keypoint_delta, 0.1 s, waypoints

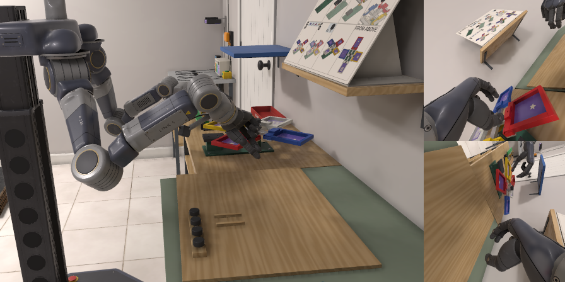R 106 359 1019, 64 76 -10, 5 8 100, 33, tips 15 23 125, 24 71 126, 7 71 125, -10 40 66, -21 39 59. L 38 360 1439, 64 76 -9, -70 63 34, 34, tips 15 -22 125, 24 -71 126, 7 -71 125, -10 -40 66, -22 -39 60. Base. Camera 517, -1 31 95, 100 2 0

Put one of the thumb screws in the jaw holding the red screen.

R501501499500499499499499508t500500500i500499500m500500501r500500500l500500500 L501499500501499499495505502t500499500i500501500m500500500r500500500l500500500 B483497379
